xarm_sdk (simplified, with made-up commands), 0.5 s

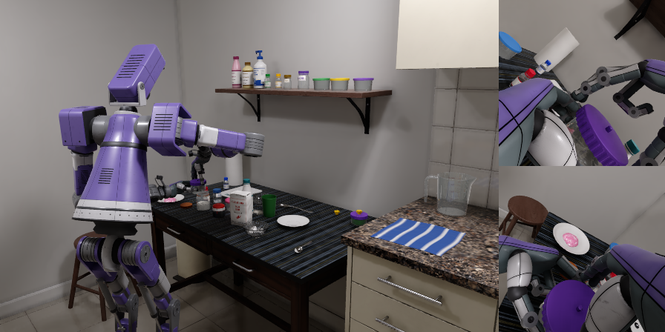R 415 -141 197, 0 -1 -100, 76 65 -1, 93, tips 15 -7 124, 23 101 125, 6 100 125, -10 40 66. L 412 -133 163, 19 -98 -8, -98 -19 0, 63, tips 14 -7 124, 24 -85 125, 6 -85 125, -10 -43 56. Base. Camera -1360 -812 710, 95 22 -23, 22 -97 -2
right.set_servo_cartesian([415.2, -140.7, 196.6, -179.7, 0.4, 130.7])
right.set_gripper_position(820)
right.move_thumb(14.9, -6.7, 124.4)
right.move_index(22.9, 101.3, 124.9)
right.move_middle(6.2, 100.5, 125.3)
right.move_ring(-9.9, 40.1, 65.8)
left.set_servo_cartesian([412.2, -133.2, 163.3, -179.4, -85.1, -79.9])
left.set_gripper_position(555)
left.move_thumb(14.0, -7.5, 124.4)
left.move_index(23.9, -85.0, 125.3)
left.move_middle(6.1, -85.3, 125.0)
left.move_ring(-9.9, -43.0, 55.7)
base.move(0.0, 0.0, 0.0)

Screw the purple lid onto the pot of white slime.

right.set_servo_cartesian([415.6, -140.0, 196.8, -179.9, 0.0, 180.9])
right.set_gripper_position(816)
right.move_thumb(14.8, -7.1, 124.3)
right.move_index(23.8, 100.3, 125.2)
right.move_middle(6.1, 100.5, 125.5)
right.move_ring(-9.9, 40.5, 65.1)
left.set_servo_cartesian([412.6, -133.4, 164.4, -178.2, -85.2, -81.1])
left.set_gripper_position(426)
left.move_thumb(18.1, -48.5, 115.3)
left.move_index(21.9, -62.9, 122.4)
left.move_middle(5.2, -63.9, 120.0)
left.move_ring(-9.9, -43.1, 55.6)
base.move(0.0, -0.1, 0.0)
